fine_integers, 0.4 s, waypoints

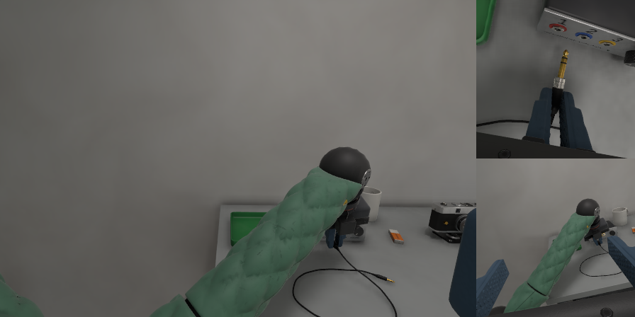R 781 -66 328, 0 100 -7, 100 0 -5, 110. L 926 423 48, 17 36 -92, 98 0 18, 10. Camera 675 -92 356, 4 98 -22, 100 -3 3
78095,-6564,32844,-12824,-12220,-11394,11000,92571,42290,4824,-20583,-21187,-5721,1048

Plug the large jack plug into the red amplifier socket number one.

78065,-6577,32867,-12828,-12233,-11400,11000,91642,42825,4801,-20502,-21342,-5801,0
